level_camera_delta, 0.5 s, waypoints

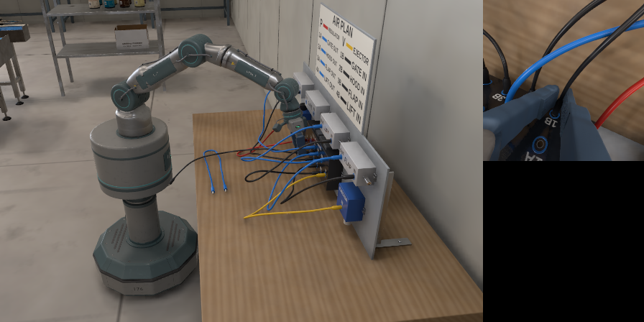R 213 802 1434, 23 96 -18, -13 21 97, 10. Base. Camera 1663, -1 50 87, 100 1 0

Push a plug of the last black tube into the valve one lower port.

R516498503501500499490 B500500500
